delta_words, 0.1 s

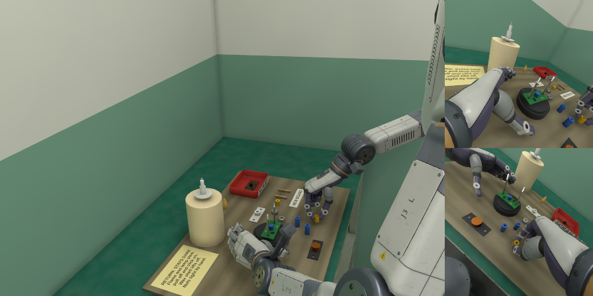R 232 660 904, -4 98 -20, -99 0 15, 0, tips 16 37 124, 16 60 125, 7 43 69, -10 40 61, -21 40 55. L 63 647 797, 37 50 78, 83 20 -52, 96, tips 15 24 116, 21 -118 116, 5 -119 118, -12 -119 114, -28 -115 94. Base. Camera 696, -3 43 90, 100 6 0

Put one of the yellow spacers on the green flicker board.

R left 8 up 39 near 4 open 1t501511496i501489497m500500498r500500498l500500498 L right 0t500500500i500500500m500500500r500500499l500500500 B500500500
